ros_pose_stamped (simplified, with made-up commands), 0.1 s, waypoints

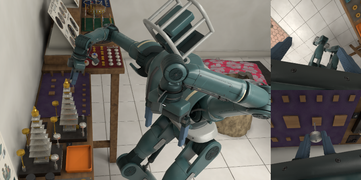R 395 -337 115, 28 -3 -96, 10 100 -1, 26. L 323 382 337, 2 3 -100, 37 -93 -2, 110. Base. Camera 728 939 923, -40 -74 -55, -90 44 6
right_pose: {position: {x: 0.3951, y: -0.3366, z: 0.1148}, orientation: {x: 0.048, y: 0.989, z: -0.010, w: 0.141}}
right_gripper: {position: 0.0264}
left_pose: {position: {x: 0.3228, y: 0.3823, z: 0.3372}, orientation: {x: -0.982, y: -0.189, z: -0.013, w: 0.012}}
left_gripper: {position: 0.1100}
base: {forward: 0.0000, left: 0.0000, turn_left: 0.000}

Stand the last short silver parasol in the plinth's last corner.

right_pose: {position: {x: 0.3987, y: -0.2340, z: 0.1159}, orientation: {x: -0.044, y: 0.989, z: 0.004, w: 0.142}}
right_gripper: {position: 0.0004}
left_pose: {position: {x: 0.3234, y: 0.3819, z: 0.3375}, orientation: {x: -0.982, y: -0.189, z: -0.013, w: 0.013}}
base: {forward: -0.0001, left: 0.0000, turn_left: 0.000}
